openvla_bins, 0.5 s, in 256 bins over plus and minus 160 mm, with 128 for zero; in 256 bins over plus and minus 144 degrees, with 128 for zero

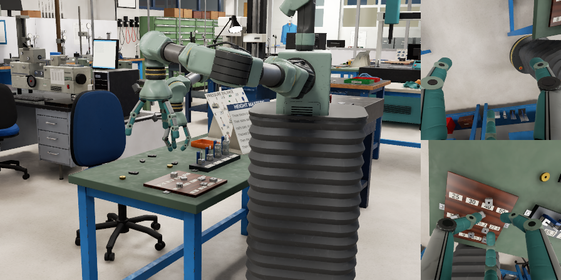R -141 28 1979, 0 98 22, 69 -16 71, 39, tips 0 -27 147, 24 14 147, -24 14 147. L -157 -30 1421, -1 98 22, 22 -21 95, 142, tips 0 82 147, 71 -41 147, -71 -41 147. Base. Camera 582, 1 -98 -22

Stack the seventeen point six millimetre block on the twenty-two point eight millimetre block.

128 173 137 128 128 128 71 128 128 128 128 128 128 128 128 128 128 128 128 128 128 128 255 128 128 128 128 128 128 128 128 128 128 128 128
